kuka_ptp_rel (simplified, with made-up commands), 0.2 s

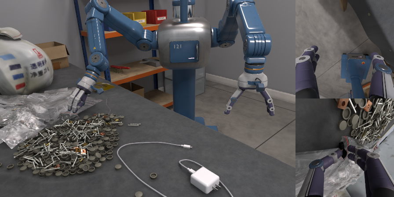R joints 149 40 111 -123 -36 78, 607 -471 35, 58 -39 -71, 80 10 59, 12, tips 0 -15 145, 12 14 146, -12 14 146. L joints 129 0 64 0 -64 90, 659 225 54, 0 0 -100, 0 -100 0, 126, tips 0 75 145, 12 -74 147, -12 -74 147. Torso joints 504. Camera 1449 -13 450, -91 -15 -40, -13 99 -7

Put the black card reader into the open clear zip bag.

R: PTP_REL {A1 -2.47, A2 -3.34, A3 0.06, A4 -2.19, A5 -1.06, A6 -7.20}
R: GRIP(13.7)
R: SET_thumb({thumb_x 0.0, thumb_y -3.3, thumb_z 0.9})
R: SET_index({index_x 0.0, index_y 2.8, index_z 0.9})
R: SET_middle({middle_x 0.0, middle_y 2.8, middle_z 0.9})
